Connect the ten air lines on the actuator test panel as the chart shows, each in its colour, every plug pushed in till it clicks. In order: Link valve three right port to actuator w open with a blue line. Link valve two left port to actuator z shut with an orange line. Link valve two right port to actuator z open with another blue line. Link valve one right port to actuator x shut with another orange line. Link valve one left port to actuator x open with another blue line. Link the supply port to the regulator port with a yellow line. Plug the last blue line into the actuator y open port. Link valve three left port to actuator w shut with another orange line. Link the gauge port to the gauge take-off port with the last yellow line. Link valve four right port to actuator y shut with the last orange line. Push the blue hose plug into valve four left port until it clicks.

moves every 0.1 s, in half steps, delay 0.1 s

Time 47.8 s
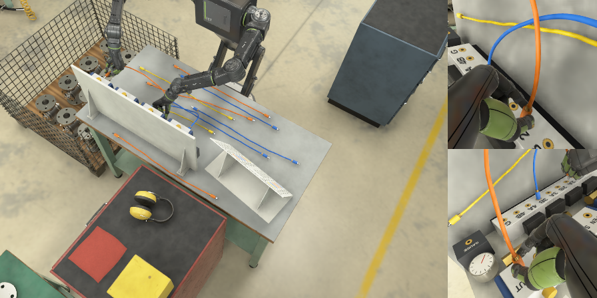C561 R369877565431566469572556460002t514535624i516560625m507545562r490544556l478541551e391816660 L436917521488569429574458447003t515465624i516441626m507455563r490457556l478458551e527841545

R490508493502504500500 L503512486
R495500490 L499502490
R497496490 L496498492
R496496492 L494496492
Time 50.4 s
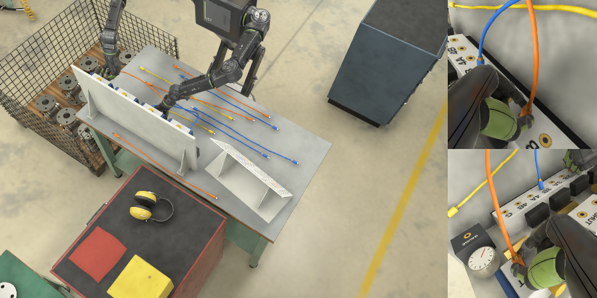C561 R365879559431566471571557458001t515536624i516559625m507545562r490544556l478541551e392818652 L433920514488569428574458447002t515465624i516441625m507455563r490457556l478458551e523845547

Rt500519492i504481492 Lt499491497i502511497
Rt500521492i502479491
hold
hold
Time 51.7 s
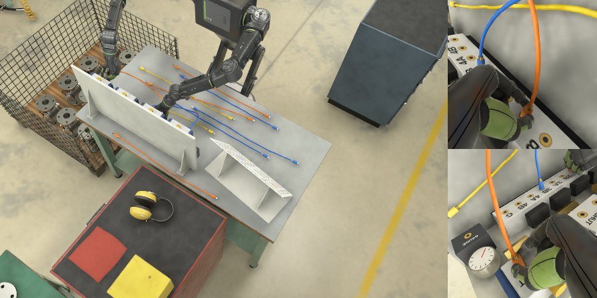C561 R365879559431566472571557458002t514535624i516560625m507545562r490544556l478541551e392817653 L433920514488569428574458447002t515465624i518441626m507455563r490457555l478458551e523845547

R498498494t500498500i500502500 L500498498t500503500i499497500
R500498496t500496500i500504500 Lt499504500i499496500
R504496500t500491500i500509500m500500502r500499502l500499501 L502494500t500510500i499489499m500500502r500501502l500501501
R510488505t500491500i499507500m500499507r500497504l501497503 L507488510i499491499m500503504r500502506l500500503
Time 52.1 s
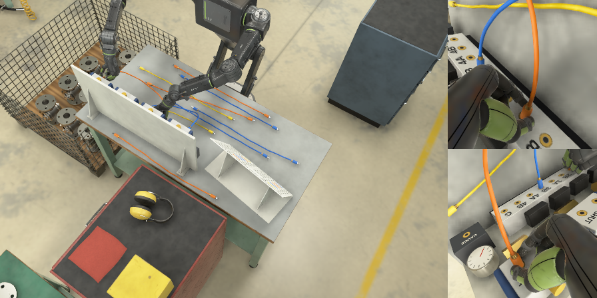C561 R364879558431566471571557458007t514532624i516563625m507545562r490544556l478541551e393818652 L433920514488569428574458447008t514469624i515438626m507455563r490457555l478458551e523845548

R526478503498504500500t500494500m499499506r500498507l500498505 L515474523500498502500t501505500i500494500m500500505r500501504l500501504
R544472500496510502500t501498500m499500506r500500504l500499503 L522462537500492502500i500499500m500500506r500503504
R562476498492516502500m500500502r500500503l500500502 L533448546498484504500m500500506r500501505l501502505
R576486494488524501500m500500502r500500502l501500502e512466495 L551442549496476506500i500501500m499501505r500501505
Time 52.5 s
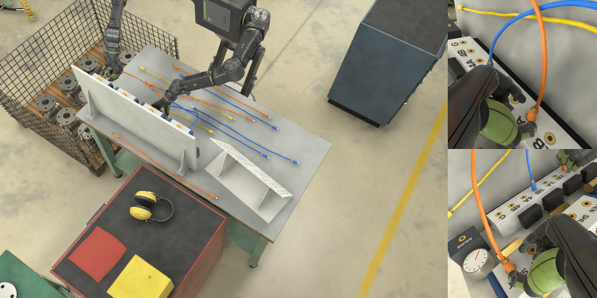C561 R370875559429565474569556454017t515524624i515569625m506544569r490542562l478539555e393815653 L435914520490568428576459450018t515476624i515430625m507456569r490460561l478459555e526841545

R586498495484532501500m500500502e513474485 L568440546496470508500
R591506493484534501500r500500502e509494478 L580444539497468510500m500500502r500500502l500500502
R586516495484534501500m500500502l500500502e512500469 L589454529497466510500
R586522495484536501500m500500502r500500502 L597462518495466510500
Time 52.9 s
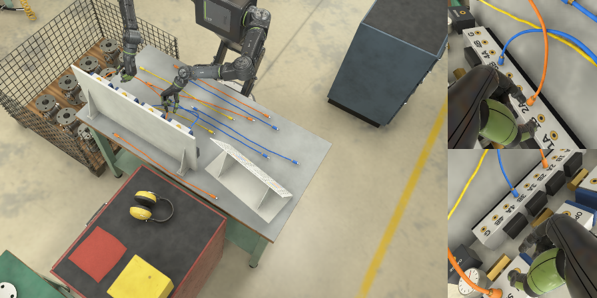C561 R388876558424562483556550434017t515524624i515569625m506544571r490541564l479539557e395810651 L450902529501566424588463469017t515475624i515430626m506457573r490460566l478461559e537833541

R586524497482536501500m500500502r500499501l500500502 L602470508496466508500
R586524499482534501500m500500502r500499501 L606476498496464508500
R582528501482534501500 L607484492496464508500e573498492
R582530501482536501500 L607490486496466508500e574500496
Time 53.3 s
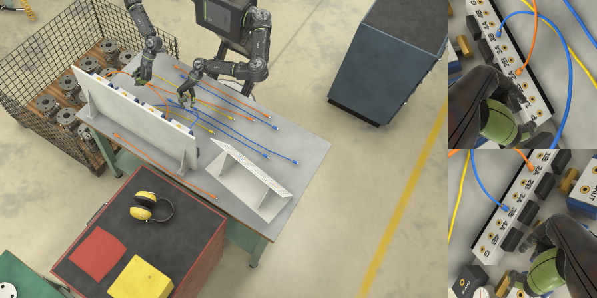C561 R405881558420560496536542417017t515524624i515569625m506543574r490540566l479539559e399811641 L472896530515564424595469493017t515475624i515430626m507457574r490460566l478461560e552832538

R580534503484536501500 L605496480496466508500e574504500
R578534504484534501500 L604500476496466508500
R578536508484534501500 L604504470496466508500
R576536510484534501500 L600508466496466508500
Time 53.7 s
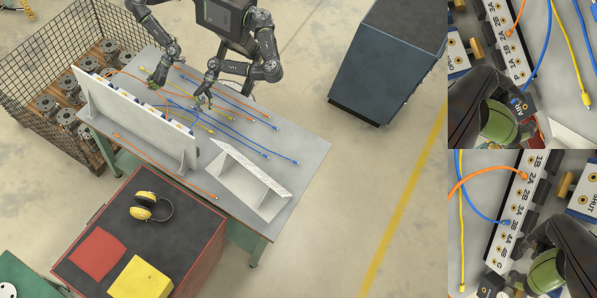C561 R422889559421560509513531406017t515524624i515569625m506543574r490540566l479539560e407815627 L495895526529563428596476518017t515475624i515430626m507457574r490460566l478461560e569833538

R576540510484534501500e558540435 L598510463496466508500e575512520
R573540512482534501500e562544439 L596512461496466508500e571508522
R569542516482534501500e563550445 L595514457494466508500e571508524
R567544518484534501500 L593518453493466510500e565512528
